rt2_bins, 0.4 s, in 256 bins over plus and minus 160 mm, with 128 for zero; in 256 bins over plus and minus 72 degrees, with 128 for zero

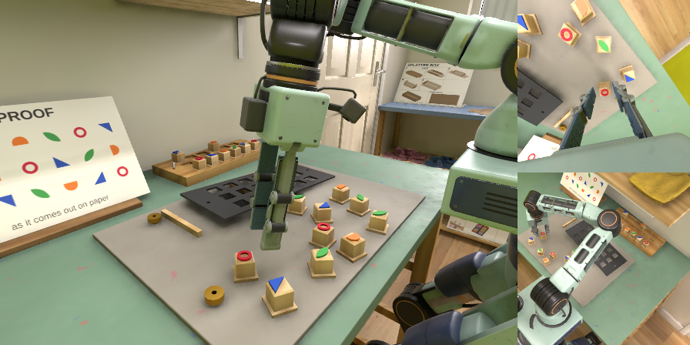R 261 403 89, 9 13 -99, -86 51 -1, 41. Base. Camera 27 672 301, 63 -69 -36, -74 -67 0

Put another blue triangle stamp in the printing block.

0 92 151 117 127 128 134 180 128 128 128
